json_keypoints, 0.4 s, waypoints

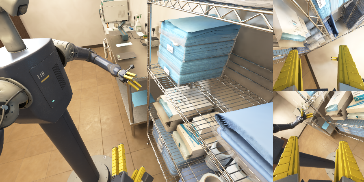R 436 -240 1004, 4 95 -31, 56 -28 -78, 110. L 469 268 1009, 73 -68 -9, -23 -37 90, 110. Camera 489 -506 1547, -3 79 -61, 100 1 -4
{"right": {"points": [430.6, -353.9, 1041.6, 399.2, -221.8, 1055.1, 471.9, -258.2, 953.6]}, "left": {"points": [381.3, 348.7, 1019.6, 454.3, 243.9, 1067.8, 484.2, 291.4, 950.4]}}

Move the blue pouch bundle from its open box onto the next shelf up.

{"right": {"points": [428.5, -291.0, 970.5, 451.9, -162.7, 1010.8, 494.8, -199.8, 893.6]}, "left": {"points": [378.2, 295.9, 938.4, 481.5, 230.0, 998.6, 491.5, 258.6, 872.0]}}
